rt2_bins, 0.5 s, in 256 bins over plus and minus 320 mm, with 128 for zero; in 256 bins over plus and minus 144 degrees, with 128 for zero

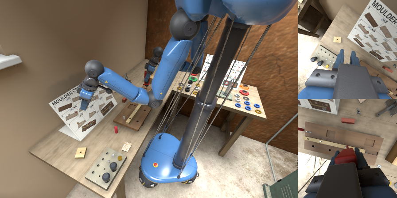R 342 -82 247, 28 15 -95, 39 -92 -3, 46. L 451 441 323, 34 15 -93, 40 -92 0, 23. Base. Camera -20 810 814, 26 -73 -63, -92 -40 8

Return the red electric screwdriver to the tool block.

0 138 75 133 124 134 86 158 128 128 128 128 128 128 194 128 128 128
